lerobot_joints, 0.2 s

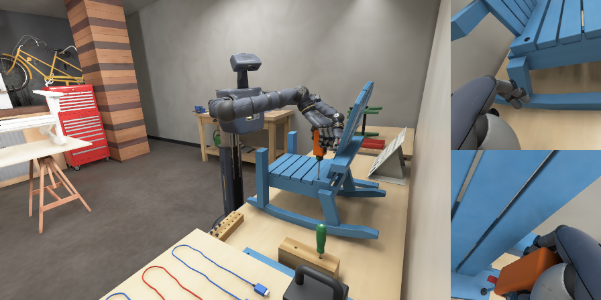R joints 94 35 -84 89 61 -81 61, 646 -152 389, -2 -1 -100, 100 -10 -2, 37, tips 18 20 124, 20 71 125, 4 72 125, -13 65 122, -28 67 109. L joints 76 74 -97 95 129 -40 -49, 499 307 211, -7 -25 -97, -67 73 -14, 73, tips 15 -3 124, 24 -91 126, 6 -91 125, -10 -40 66, -22 -39 60. Torso joints 720. Base. Camera 1070 -1007 664, -74 60 -30, 65 76 -7
{"right_j1.pos": 93.7, "right_j2.pos": 34.5, "right_j3.pos": -83.7, "right_j4.pos": 89.3, "right_j5.pos": 61.5, "right_j6.pos": -80.7, "right_j7.pos": 60.8, "right_grip.pos": 39, "right_thumb_x.pos": 18.1, "right_thumb_y.pos": 19.6, "right_thumb_z.pos": 124.3, "right_index_x.pos": 20.5, "right_index_y.pos": 70.6, "right_index_z.pos": 125.4, "right_middle_x.pos": 4.3, "right_middle_y.pos": 72.5, "right_middle_z.pos": 125.3, "right_ring_x.pos": -12.7, "right_ring_y.pos": 65.0, "right_ring_z.pos": 122.0, "right_little_x.pos": -27.5, "right_little_y.pos": 66.9, "right_little_z.pos": 109.2, "left_j1.pos": 75.9, "left_j2.pos": 73.7, "left_j3.pos": -97.0, "left_j4.pos": 95.3, "left_j5.pos": 129.1, "left_j6.pos": -39.6, "left_j7.pos": -49.0, "left_grip.pos": 76, "left_thumb_x.pos": 14.8, "left_thumb_y.pos": -3.1, "left_thumb_z.pos": 124.1, "left_index_x.pos": 23.7, "left_index_y.pos": -90.8, "left_index_z.pos": 125.7, "left_middle_x.pos": 6.4, "left_middle_y.pos": -90.8, "left_middle_z.pos": 125.2, "left_ring_x.pos": -9.7, "left_ring_y.pos": -40.5, "left_ring_z.pos": 66.3, "left_little_x.pos": -21.6, "left_little_y.pos": -39.1, "left_little_z.pos": 60.0, "t1.pos": 719.6, "forward.pos": 0.0, "left.pos": 0.0, "turn_left.pos": 0.0}

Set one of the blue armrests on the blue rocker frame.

{"right_j1.pos": 93.8, "right_j2.pos": 34.6, "right_j3.pos": -83.7, "right_j4.pos": 89.4, "right_j5.pos": 61.6, "right_j6.pos": -80.9, "right_j7.pos": 60.8, "right_grip.pos": 23, "right_thumb_x.pos": 16.5, "right_thumb_y.pos": 49.8, "right_thumb_z.pos": 115.3, "right_index_x.pos": 20.3, "right_index_y.pos": 54.9, "right_index_z.pos": 121.5, "right_middle_x.pos": 4.4, "right_middle_y.pos": 57.3, "right_middle_z.pos": 120.3, "right_ring_x.pos": -12.2, "right_ring_y.pos": 64.6, "right_ring_z.pos": 122.0, "right_little_x.pos": -27.4, "right_little_y.pos": 66.8, "right_little_z.pos": 109.2, "left_j1.pos": 72.4, "left_j2.pos": 73.8, "left_j3.pos": -96.6, "left_j4.pos": 95.3, "left_j5.pos": 128.4, "left_j6.pos": -41.5, "left_j7.pos": -59.1, "left_grip.pos": 76, "left_thumb_x.pos": 14.8, "left_thumb_y.pos": -3.1, "left_thumb_z.pos": 124.1, "left_index_x.pos": 23.7, "left_index_y.pos": -90.9, "left_index_z.pos": 125.7, "left_middle_x.pos": 6.3, "left_middle_y.pos": -91.5, "left_middle_z.pos": 125.3, "left_ring_x.pos": -9.8, "left_ring_y.pos": -40.5, "left_ring_z.pos": 66.4, "left_little_x.pos": -21.3, "left_little_y.pos": -39.2, "left_little_z.pos": 60.2, "t1.pos": 719.7, "forward.pos": 0.0, "left.pos": 0.0, "turn_left.pos": 0.0}
